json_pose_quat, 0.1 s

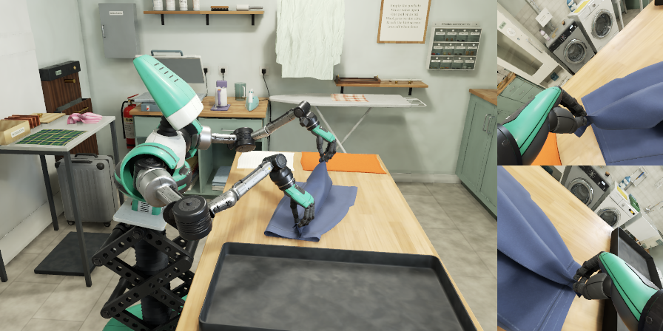R 553 -202 209, -9 0 -100, 99 -11 -9, 1, tips 16 41 125, 22 58 126, 5 57 125, -13 51 121, -28 53 109. L 667 193 286, -1 0 -100, -99 15 1, 0, tips 14 -42 125, 20 -56 127, 5 -54 126, -13 -47 121, -28 -48 109. Base. Camera 479 -1419 879, -7 93 -37, 100 8 0
{"right": {"position": [0.553, -0.202, 0.209], "rotation": [0.032, -0.744, -0.667, 0.034], "gripper": 0.001, "thumb": [0.016, 0.041, 0.125], "index": [0.022, 0.058, 0.126], "middle": [0.005, 0.057, 0.125], "ring": [-0.013, 0.051, 0.121], "little": [-0.028, 0.053, 0.109]}, "left": {"position": [0.667, 0.193, 0.286], "rotation": [0.002, 0.654, -0.757, -0.002], "gripper": 0.000, "thumb": [0.014, -0.042, 0.125], "index": [0.020, -0.056, 0.127], "middle": [0.005, -0.054, 0.126], "ring": [-0.013, -0.047, 0.121], "little": [-0.028, -0.048, 0.109]}, "base": [0.000, 0.000, 0.000]}

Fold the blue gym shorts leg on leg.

{"right": {"position": [0.549, -0.202, 0.213], "gripper": 0.000, "thumb": [0.019, 0.075, 0.108], "index": [0.020, 0.040, 0.118], "middle": [0.005, 0.047, 0.121], "ring": [-0.012, 0.051, 0.121]}, "left": {"position": [0.662, 0.194, 0.293], "thumb": [0.019, -0.077, 0.107], "index": [0.020, -0.033, 0.117], "middle": [0.005, -0.043, 0.121], "little": [-0.028, -0.049, 0.109]}}
